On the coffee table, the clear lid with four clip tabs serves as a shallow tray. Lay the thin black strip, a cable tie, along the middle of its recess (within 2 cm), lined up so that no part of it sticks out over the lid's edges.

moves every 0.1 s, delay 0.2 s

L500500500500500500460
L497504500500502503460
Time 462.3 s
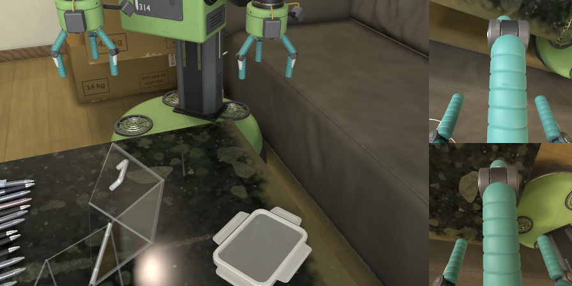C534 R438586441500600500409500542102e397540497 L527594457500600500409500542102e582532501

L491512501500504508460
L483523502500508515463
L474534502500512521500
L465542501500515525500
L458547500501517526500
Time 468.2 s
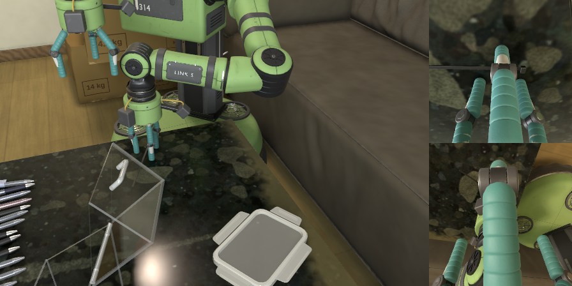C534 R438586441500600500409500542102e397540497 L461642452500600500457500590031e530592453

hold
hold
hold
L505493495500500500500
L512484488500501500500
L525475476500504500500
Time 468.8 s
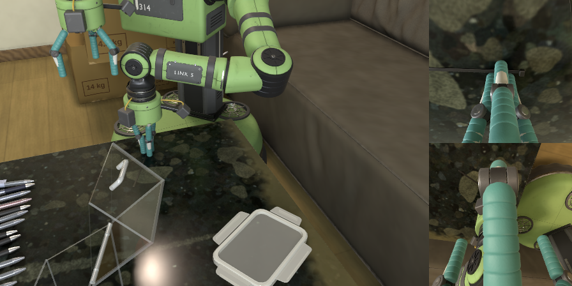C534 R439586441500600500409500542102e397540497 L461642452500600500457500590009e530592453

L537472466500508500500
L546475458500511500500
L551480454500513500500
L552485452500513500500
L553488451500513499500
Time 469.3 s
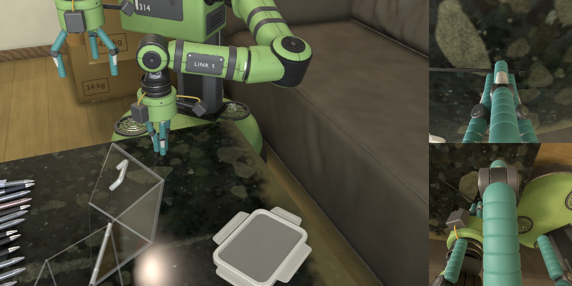C534 R438586441500600500409500542102e397540497 L474633439499600500467500594009e543584454

L553492451500513499500
L554494451499513500500
L554497451499513500500
L554498450499513500500
L554500450500513499500
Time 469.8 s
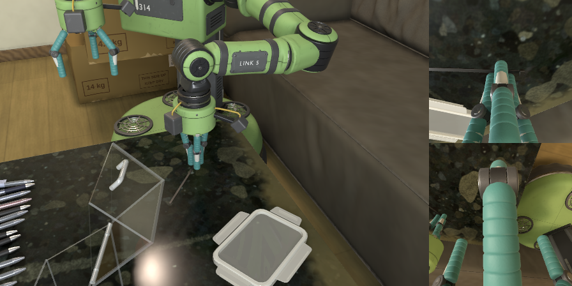C534 R438586441500600500409500542102e397540497 L496629420499600500484500599009e554578458

L554502450500513500500
L554505451499513500500
L553507452499513500500
L549510455499513499500e490496494
L543512459499512499500
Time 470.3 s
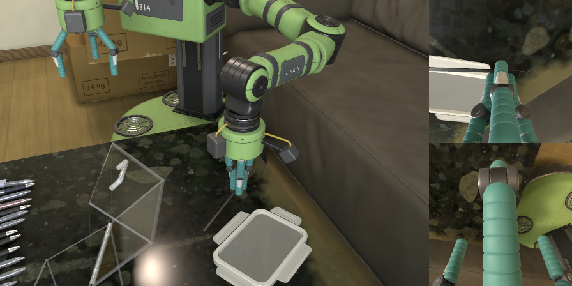C534 R439586441500600500409500542102e397540497 L518630400499600501502499600009e556576458

L534514468
L524514477
L514510487
L506506494
hold
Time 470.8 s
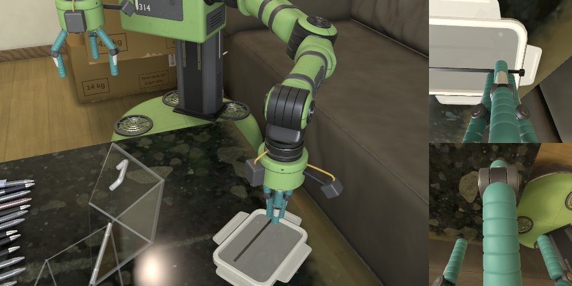C534 R438586441500600500409500542102e397540497 L531635388500600500512500599009e550576455

hold
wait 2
L499504500
L499508500
L499510499
L499509499500500500511
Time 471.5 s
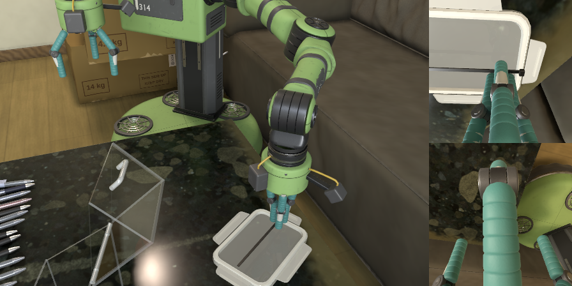C534 R438586441500600500409500542102e397540497 L532636387500600500512500599009e550577455

hold
L500503500
hold
L500499500
L500493500
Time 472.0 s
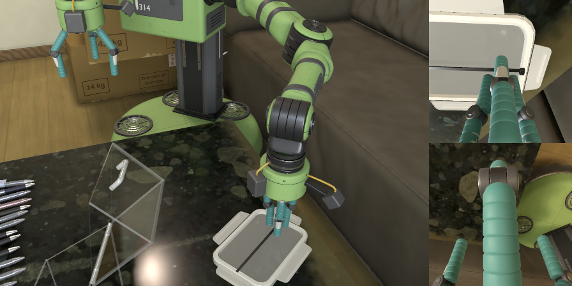C534 R438586441500600500409500542102e397540497 L531639387500600500512500599020e549578455

L500485500500500500540
L501471500
L502460499
L502453498
L502453498
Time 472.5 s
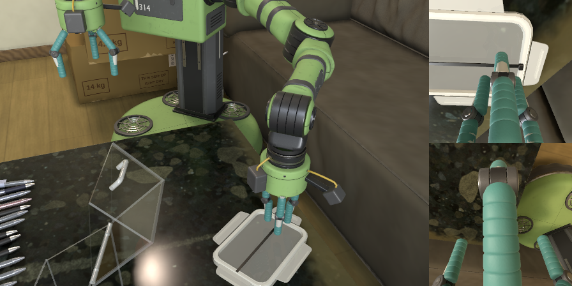C534 R438586441500600500409500542102e397540497 L531634387500600500512500599051e550575455

L502462499
L502473499
L501485500
hold
hold
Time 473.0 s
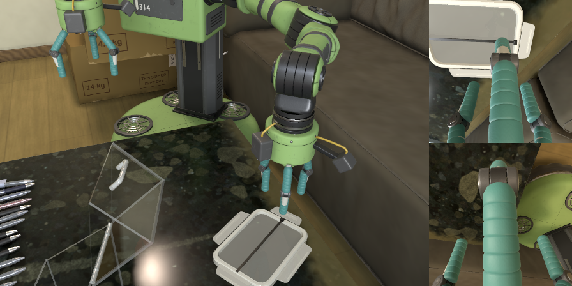C534 R438586441500600500409500542102e397540497 L532618387500600500512500599060e550570454

hold
hold
hold
hold
hold
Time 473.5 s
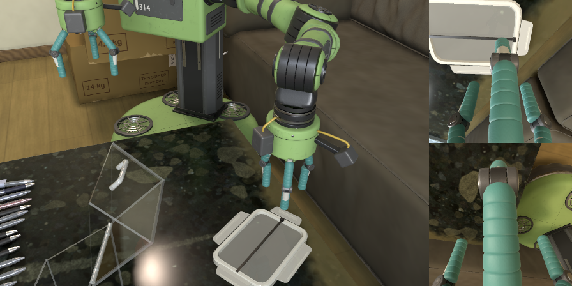C534 R438586441500600500409500542102e397540497 L532617387500600500512500599060e550569454

hold
hold
hold
hold
hold
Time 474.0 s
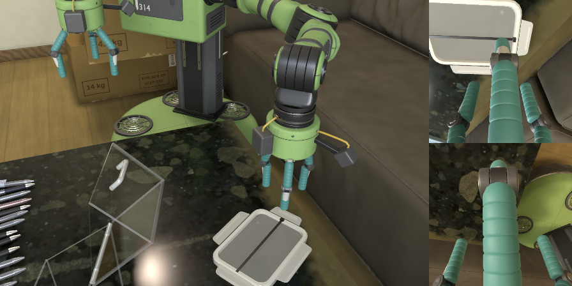C534 R438586441500600500409500542102e397540497 L532617387500600500512500599060e550569454

done
